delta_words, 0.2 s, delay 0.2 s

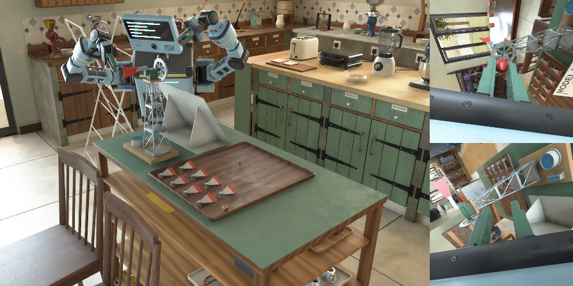R -475 444 1937, 44 55 -71, -17 83 53, 30. L -157 325 1938, -61 41 -68, 45 89 13, 17. Base. Camera 1692, 0 40 92, 100 1 0

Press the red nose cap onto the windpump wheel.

R away 1 tipaway 0 L away 1 close 17 B522481550
